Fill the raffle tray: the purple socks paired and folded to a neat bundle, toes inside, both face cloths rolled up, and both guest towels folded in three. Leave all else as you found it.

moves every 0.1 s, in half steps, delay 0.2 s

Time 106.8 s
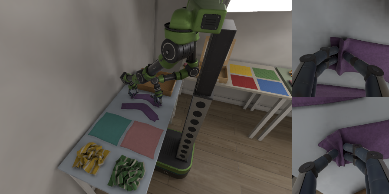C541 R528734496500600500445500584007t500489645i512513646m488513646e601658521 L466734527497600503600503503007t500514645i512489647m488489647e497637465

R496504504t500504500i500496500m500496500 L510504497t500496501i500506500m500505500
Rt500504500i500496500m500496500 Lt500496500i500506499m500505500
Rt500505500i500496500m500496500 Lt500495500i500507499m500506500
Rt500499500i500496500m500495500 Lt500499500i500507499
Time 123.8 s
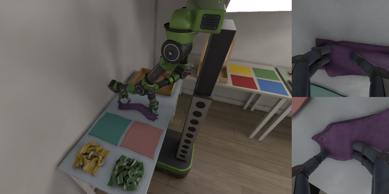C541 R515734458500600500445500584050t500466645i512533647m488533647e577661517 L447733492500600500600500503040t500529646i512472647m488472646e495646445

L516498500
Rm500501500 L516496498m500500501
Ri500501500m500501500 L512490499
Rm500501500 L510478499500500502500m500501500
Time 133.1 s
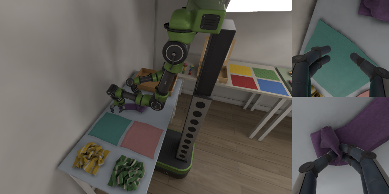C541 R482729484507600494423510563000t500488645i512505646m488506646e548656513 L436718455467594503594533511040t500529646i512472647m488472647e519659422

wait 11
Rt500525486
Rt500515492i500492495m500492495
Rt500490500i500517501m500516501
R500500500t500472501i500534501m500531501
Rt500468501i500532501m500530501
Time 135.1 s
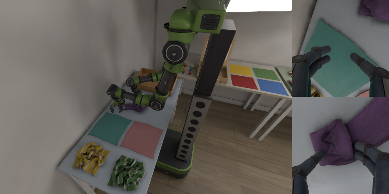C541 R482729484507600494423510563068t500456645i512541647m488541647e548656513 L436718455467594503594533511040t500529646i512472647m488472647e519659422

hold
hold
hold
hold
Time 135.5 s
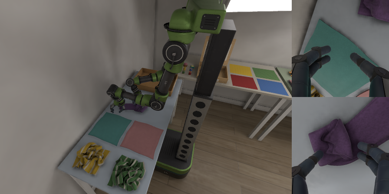C541 R482729484507600495422509562070t500456645i512543646m488543647e548656513 L436718455467594503594533511040t500529646i512472647m488472647e519659422

R500500502
hold
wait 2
R502494500500500502500
R502486500502502504500
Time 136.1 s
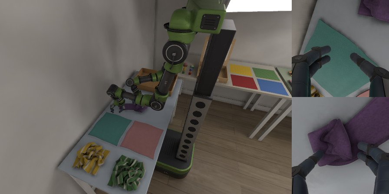C541 R482729484507600495422509562070t500456645i512543646m488543647e548656513 L436718455467594503594533511040t500529646i512472647m488472647e519659422

R502478500505504507500
R502470502505506509500
R502466502505508511500
R500464502505508511500
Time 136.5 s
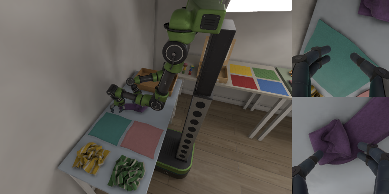C541 R482726484503600497423505564070t500456645i512543646m488543647e550657513 L436718455467594503594533511040t500529646i512472647m488472647e519659422

R500464502507508511500
R500464500507506511500
R502470500505506509500
R502476502503504508500
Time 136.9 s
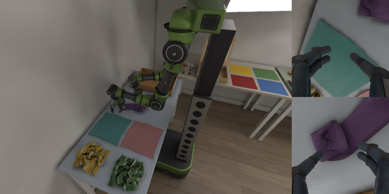C541 R481720485496600501426497567070t500456645i512543646m488543647e555658513 L436718455467594503594533511040t500529646i512472647m488472647e519659422

hold
R502492502
hold
R502498500
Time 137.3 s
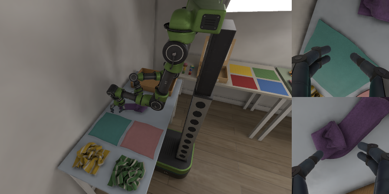C541 R481717485493600502428494569070t500456645i512543646m488543647e557659513 L436718455467594503594533511040t500529646i512472647m488472647e519659422

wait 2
R514498513502506502500 L507498511500500498500t500503500i500497500m500498500
R525496527502512502500 L511498527500502496500
R544494547502518502500 L517500546499502494500t500502500
R559494560504524502500 L521500562497502494500
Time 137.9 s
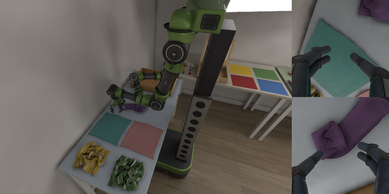C541 R482717486493600503429493570070t500456645i512543646m488543647e559659514 L436718456467594503594532511042t500530646i512471647m488471647e518659422

R570494566504526502500 L525502574497500492500
R574494568504526500500 L525502580499502490500
R578496568504524500500 L526508584500502486500
R580498567504524500500 L524512588500504482500
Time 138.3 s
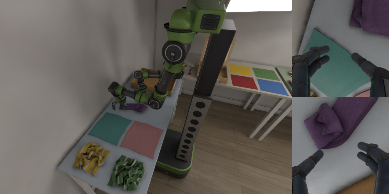C541 R492716496492600505439491579070t500456645i512543646m488543647e573661517 L439719466471596501595529510044t500531646i512470647m488470647e516658426

R586500567504522500500 L525522592499506474500
R588500562502520500500 L523530592496510468500
R576500550502518498500 L519536574496510468500
R560498535500516498500 L514536551497508474500
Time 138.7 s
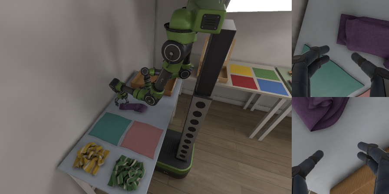C541 R505716507494599508450490586070t500456645i512543646m488543647e589660517 L444722482483599501598517507044t500531646i512469647m488470647e506654435

R543498521500512498500 L509536527500506482500
R529498511500510498500 L505536511501504488500
R519500504 L502530502
R510500503502506498500 L502524500502500496500
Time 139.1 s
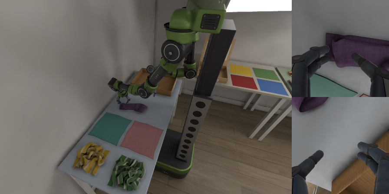C541 R515716514495600508458491590070t500456645i512543646m488543647e597659515 L446729490497600499600503502044t500531646i512469647m488470647e497648443

R506500501
R502498500500502500500 L502506500
hold
hold
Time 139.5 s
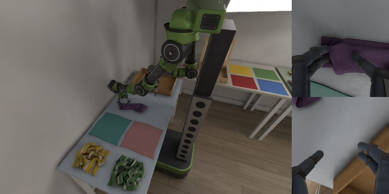C541 R517716514496600509461491592070t500456645i512543646m488543647e598659515 L446733491500600500600500502044t500531646i512469647m488470647e495646444

R502500500
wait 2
L500502498
L502504498
L502506498
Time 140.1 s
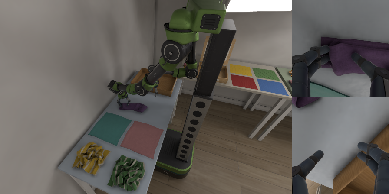C541 R517716514496600508461491592070t500456645i512543646m488543647e598659515 L446733491500600500600500502044t500531646i512469647m488470647e495646444

L502506500
L502506500
L502506500
Lm500499500
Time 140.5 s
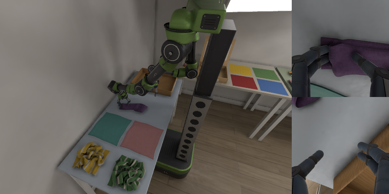C541 R517716514496600508461491592070t500456645i512543646m488543647e598658515 L446734491500600500600500502044t500532646i512469647m488470647e494646444

hold
L502504498m500499500
hold
Lm500498500
hold
Lm500498500
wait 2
L504504500t500495500i500506500m500504500
L506504499
L508504499t500495500m500504500
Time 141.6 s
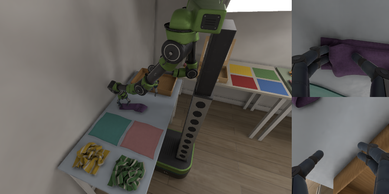C541 R517716514496600508461491592070t500456645i512543646m488543647e598659515 L446734491500600500600500502045t500532646i512470647m488470646e494646445

L510504497t500495500i500506500m500504500
L510504497t500495500i500506500m500504501
L512504499t500495500i500506500m500504501
L510504499t500495500i500506500m500505500
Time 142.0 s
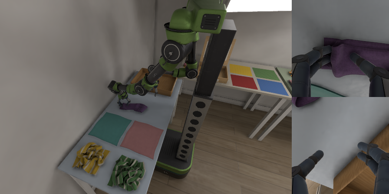C541 R517716514496600508461491592070t500456645i512543646m488543647e598659515 L447734491500600500600500502034t500527646i512477647m488474646e495646444

L510504499t500495500i500506500m500506500
L510504497t500495500i500506500m500506500
L512504497t500495500i500506500m500505500
L512504499t500495500i500506500m500505500
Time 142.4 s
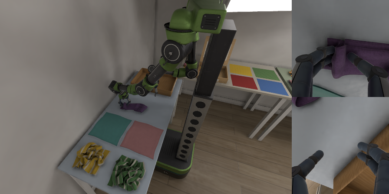C541 R517716514496600508461491592070t500456645i512543646m488543647e598659515 L448734491500600500600500502023t500522645i512483647m488480647e496647444

L512506499t500495500i500507499m500505500
L510504499t500495500i500507499m500505500
L510504497t500495500i500507499m500505500
L510504497t500495500m500505500
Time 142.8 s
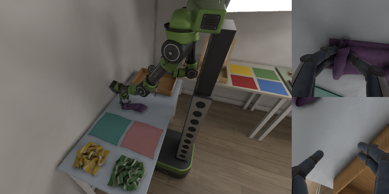C541 R517716514496600508461491592070t500456645i512543646m488543647e598659515 L450734491500600500600500502012t500516645i512489647m488485647e498648443

L512504499t500501500i500507499m500505500
Lt500501500i500507499m500506500
L510506497i500502499m500506500
Lm500506500
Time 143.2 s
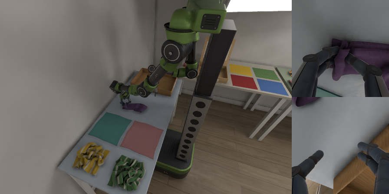C541 R517716514496600508461491592070t500456645i512543646m488543647e598659515 L451734491500600500600500502007t500515646i512492648m488489647e499649442

Lm500507499
Lm500507499
Lt500496499i500505498m500504498
Lt500492497i500508497m500506497
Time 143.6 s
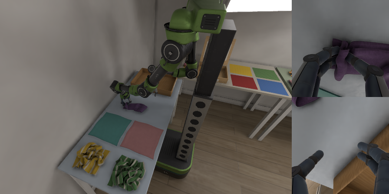C541 R517716514496600508461491592070t500456645i512543646m488543647e598659515 L451734491500600500600500502006t500516646i512492647m488494648e499649442

Lt500488495i500511495m500509495
L504504498
L504504498i500510496
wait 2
L504492498500500502500
L508482497498500504500
L514470496499502506500
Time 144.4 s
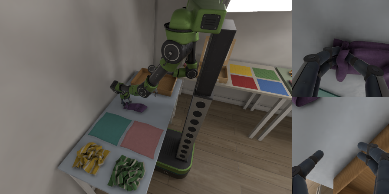C541 R517716514496600508461491592070t500456645i512543646m488543647e598659515 L451734491500600500600500502004t500515645i512493647m488494647e499649442

L518458498499502510500
L522452498502500518500
L526450497505500524500
L534452496507502527500
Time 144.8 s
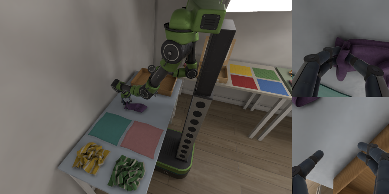C541 R517716514496600508461491592070t500456645i512543646m488543647e598659515 L453729491496600500600504501003t500515645i512493647m488494647e506653439

L538456496507508527500
L542458495507512525500
L544462495505514524500
L547466493502516522500
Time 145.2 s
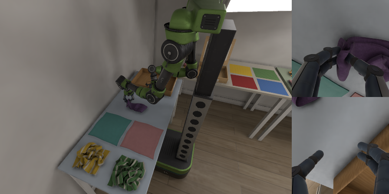C541 R517716514496600508461491592070t500456645i512543646m488543647e598659515 L458721490480598504598520499003t500514645i512493647m488494647e518658431

L549472490502518520500
L551476488502518518500
L551480488500518516500
L545486489499516512500
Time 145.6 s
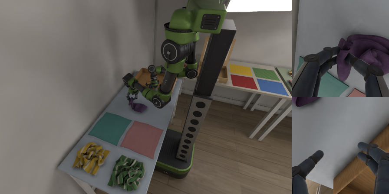C541 R517716514496600508461491592070t500456645i512543646m488543647e598659515 L466715489468594509594532491003t500514645i512493647m488494647e528660424

L535490490499514508500
L521494494
L512496497498504502500
hold
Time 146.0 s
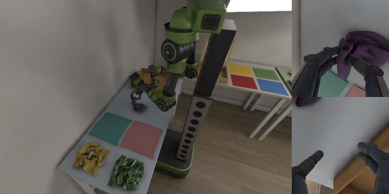C541 R517716514496600508461491592070t500456645i512543646m488543647e598659515 L472713488463592512590539482003t500514645i512493647m488494647e533661419

hold
L502500498
hold
hold
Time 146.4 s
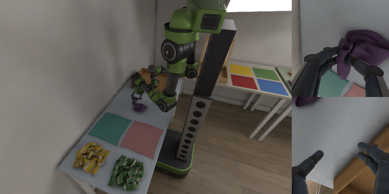C541 R517716514496600508461491592070t500456645i512543646m488543647e598659515 L473713487462592511590539481003t500514645i512493647m488494647e533661418

L509500495500504504500
L519500492501508506500
L531502486501514510500
L538504484501520512500
L542508481502522514500
L544510481502522516500
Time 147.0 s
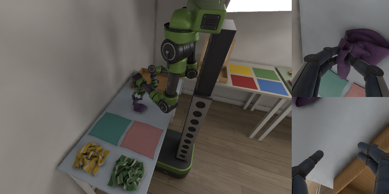C541 R517716514496600508461491592070t500456645i512543646m488543647e598659515 L476713486460590514587543476003t500514645i512493647m488494647e537661414

L542512481502520516500
L542516481504518514500
L540520481504516514500
L538524482505516511500
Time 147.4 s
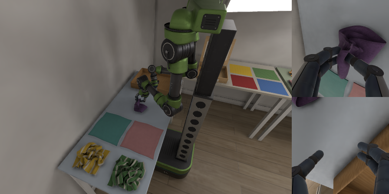C541 R517716514496600508461491592070t500456645i512543646m488543647e598659515 L483715483454587520580550466003t500514645i512493647m488494647e543660405

L536526480505514511500
L536528480507514511500
L534530482505512511500
L530532482505510509500
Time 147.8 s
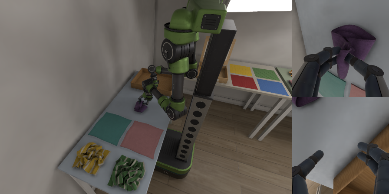C541 R517716514496600508461491592070t500456645i512543646m488543647e598659515 L489719480450582527573557461003t500514645i512493647m488494647e547658396

L525528487
L519524488502504504500
hold
hold
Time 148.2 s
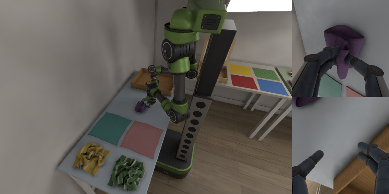C541 R517716514496600508461491592070t500456645i512543646m488543647e598659515 L494724478448579532568561459003t500514645i512493647m488494647e548657390

hold
L502500500
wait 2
Lt500492497i500507497m500507497
L502498500500500498500t500501499i500496499m500495499
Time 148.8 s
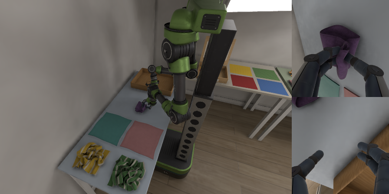C541 R517716514496600508461491592070t500456645i512543646m488543647e598659515 L495725477447579532567562459003t500514645i512493647m488494647e548656389

L502496500498500496500t500511501i500483500m500483500
L502496500497500494500t500515501i500480500m500480500
L502496500495500493500t500513501i500483500m500483500
L502496500495500493500i500491500m500491500
L502494500495500493500t500502500
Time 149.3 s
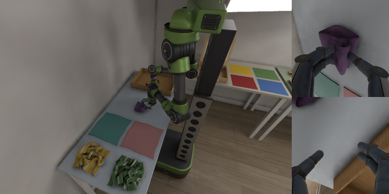C541 R517716514496600508461491592070t500456645i512543646m488543647e598659515 L495725477450581531569559458034t500527645i512475647m488476647e548657390

L502494500497500494500i500499500
L502496498495500494500
L502496498495500494500
L502496498495500493500
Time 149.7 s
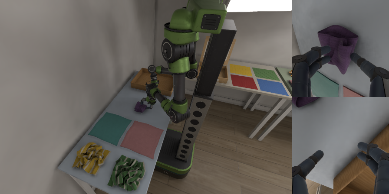C541 R517716514496600508461491592070t500456645i512543646m488543647e598659515 L496724477453583529571555456040t500529645i512472647m488472647e548657392

L502496500497500492500
L502496500497500494500
L502496500498500496500
hold
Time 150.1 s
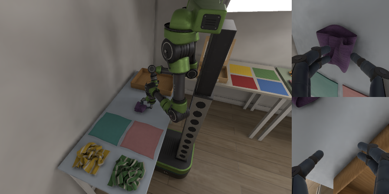C541 R517716514496600508461491592070t500456645i512543646m488543647e598659515 L496724477456586527573551455040t500529645i512472647m488472647e548658394

hold
hold
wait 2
R502498498502498500500t500506500i500494500m500494500 L506484497498498496500t500499500i500501500m500501500
R500498496502496500500t500512500i500488500m500488500 L511470493495494493500t500496499i500504499m500503499
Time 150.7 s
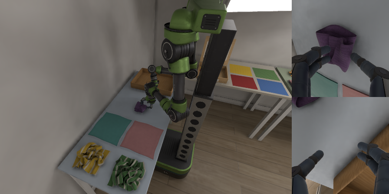C541 R517716514496600508461491592070t500456645i512543646m488543647e598659515 L496723477457586527574550455040t500529645i512472647m488472647e547658394

R497500492504494502500t500512500i500488500m500488500 L520452484493488489500t500497500i500503500m500502500
R497500490506492503500t500503500i500498500m500498500 L525446475492484485500t500497499i500503499m500503499
R494498483509486505500t500511498i500491499m500491499 L525450455492484485500t500501500i500501500m500499500
R491498477509480505500t500502500i500498500m500498500 L519460437494488487500t500500501i500499500m500500501
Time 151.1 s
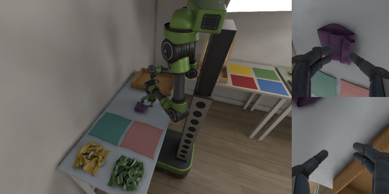C541 R517716513495599510458489590049t500467646i512533647m488533647e598659516 L499717474461590521579544457034t500526645i512475647m488474646e548658394

R486496467509474507500t500512497i500491498m500490498 L514468412497490490500m500500501
R482496462511472507500t500498500i500499500m500500501 L508474390499492494500i500499500
R477494456511472507500t500497501i500500501m500501501 L504480375500492496500
R474494451509474507500m500503501 L501484367500492498500
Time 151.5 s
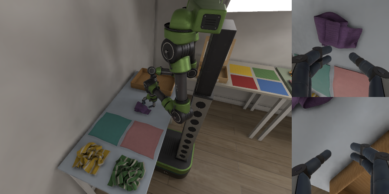C541 R514715509490598515447482583035t500475644i512527645m488526646e596659519 L501711461466592517584538462035t500526646i512474646m488474647e556655388

R472496447509474507500t500498501 L505488367498492498500
R471498443507474505500 L507492370496494498500
R464502434507472505500 L513500370491496495500
R462506428505474506500 L518504379489500493500
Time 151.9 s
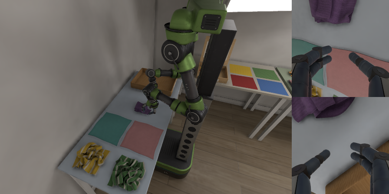C541 R509715500484597519436475572042t500470646i512529647m488529647e591660521 L501708438467593516586536465034t500526646i512474646m488475647e577648389

R469506443502482504500 L517506416
L509504457
hold
hold
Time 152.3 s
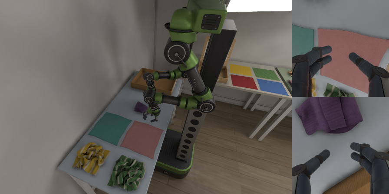C541 R504716490479596519428472564042t500470646i512529647m488529647e584661520 L504709422470595512588532464034t500526646i512474646m488475647e589644404

hold
hold
hold
hold
R500500500
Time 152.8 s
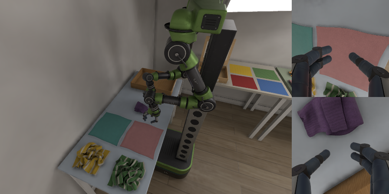C541 R504716490479596519428472564042t500470646i512529647m488529647e583661520 L504709422470595511588532464034t500526646i512474646m488475647e589644404

R500502500
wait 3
R500498502 L502498500
R500488502e500490500 L502490500e498492502
R500474500e500476500 L502476500e498478502
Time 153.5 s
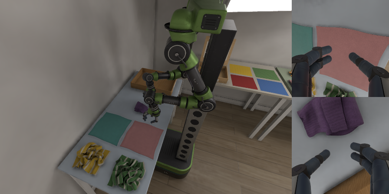C541 R503716490479596519428472564042t500470646i512529647m488529647e583661520 L503709422470595511587532464034t500526646i512474646m488475647e589644404

R500464500e500464500 L500464500e498464502
R502466500e500462500 L500464500e498464500
R502478500e500474500 L500476500e498476500
hold
